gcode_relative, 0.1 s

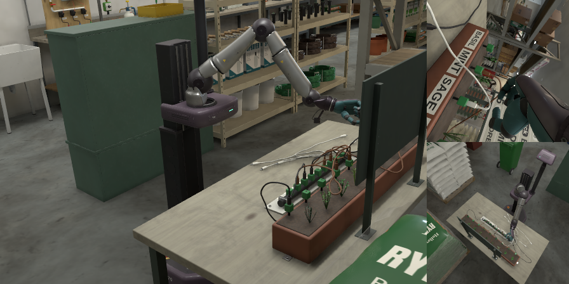R 717 254 204, 88 -32 -34, 36 93 6, 9, tips 17 30 107, 17 64 108, 6 43 74, -10 40 66, -21 40 59. Base. Camera 1397 -1397 845, -62 68 -38, 75 66 -6

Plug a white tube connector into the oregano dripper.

G91 G1 X-13.8 Y2.8 Z-0.2 A0.0 B0.0 C0.0 S7.9
M100 (thumb) 0.5 1.0 -0.6
M100 (index) 0.1 -1.4 -0.4
